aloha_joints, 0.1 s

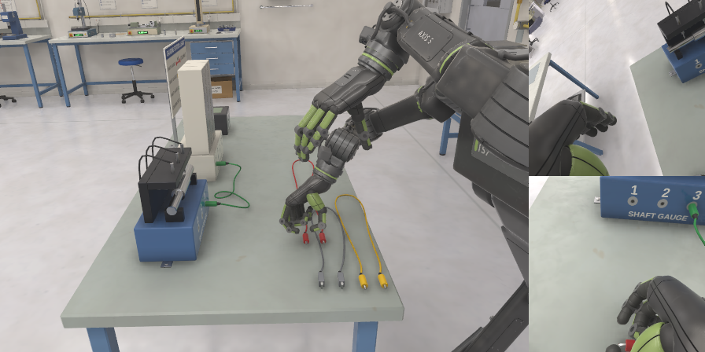R joints 34 54 -49 128 37 -78 100, 430 -166 917, 3 50 -86, 86 -46 -24, 13, tips 17 27 106, 17 67 108, 6 44 75, -10 40 66, -21 40 59. L joints 109 17 -76 108 75 -103 88, 427 -11 1188, 0 0 -100, -100 0 0, 96, tips 15 12 123, 21 -106 124, 4 -106 125, -13 -107 122, -28 -104 102. Torso joints 456. Base. Camera 670 632 1446, -17 -89 -41, -98 20 -3
[1.896, 0.289, -1.333, 1.886, 1.317, -1.797, 1.532, 1.00, 0.015, 0.012, 0.123, 0.021, -0.106, 0.124, 0.004, -0.106, 0.125, -0.013, -0.107, 0.122, -0.028, -0.104, 0.102, 0.596, 0.940, -0.850, 2.231, 0.651, -1.355, 1.745, 0.13, 0.017, 0.027, 0.106, 0.017, 0.067, 0.108, 0.006, 0.044, 0.075, -0.010, 0.040, 0.066, -0.021, 0.040, 0.059, 0.456, 0.000, 0.000, 0.000]

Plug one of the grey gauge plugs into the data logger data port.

[1.897, 0.288, -1.332, 1.884, 1.318, -1.798, 1.531, 1.00, 0.015, 0.012, 0.123, 0.021, -0.106, 0.124, 0.004, -0.106, 0.125, -0.013, -0.107, 0.122, -0.028, -0.104, 0.102, 0.651, 0.845, -0.934, 2.239, 0.634, -1.382, 1.686, 0.13, 0.017, 0.027, 0.107, 0.017, 0.066, 0.108, 0.006, 0.044, 0.075, -0.010, 0.040, 0.066, -0.022, 0.040, 0.059, 0.455, 0.000, 0.000, 0.001]
